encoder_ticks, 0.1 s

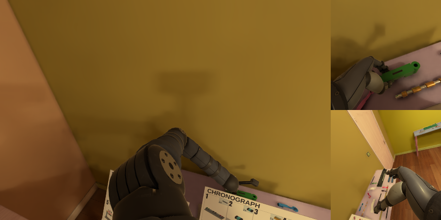R joints 28 54 21 122 73 -87 79, 498 -334 586, 40 76 -50, 86 -51 -8, 96, tips 15 -12 123, 21 106 124, 4 106 125, -13 107 122, -28 104 102. L joints 39 54 -80 84 20 -52 133, 524 379 37, 24 -28 -93, -44 -89 15, 21, tips 15 -29 124, 24 -64 125, 7 -65 125, -10 -40 61, -21 -39 55. Torso joints 834. Base. Head 77 32. Camera 70 88 807, 19 83 -52, 98 -22 0
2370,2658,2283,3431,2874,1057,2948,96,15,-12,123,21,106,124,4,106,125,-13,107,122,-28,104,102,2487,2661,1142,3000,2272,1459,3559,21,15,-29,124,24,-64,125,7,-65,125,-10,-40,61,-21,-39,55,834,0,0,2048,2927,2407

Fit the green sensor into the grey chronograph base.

2369,2658,2285,3431,2874,1056,2948,96,15,-12,123,21,106,124,4,106,125,-13,107,122,-28,104,102,2493,2677,1148,3027,2282,1444,3551,6,20,-65,107,21,-45,118,5,-48,118,-10,-40,59,-21,-39,54,834,0,0,2048,2926,2407
